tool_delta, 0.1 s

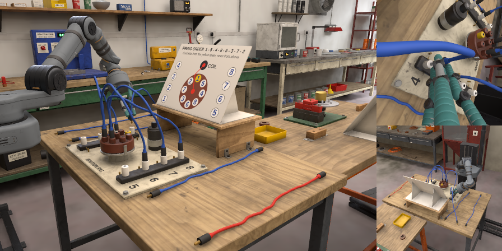R -251 333 1282, 37 71 -60, 36 -71 -61, 19. Base. Camera 446, 0 29 96, 100 1 0

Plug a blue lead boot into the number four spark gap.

R500499500500500500481
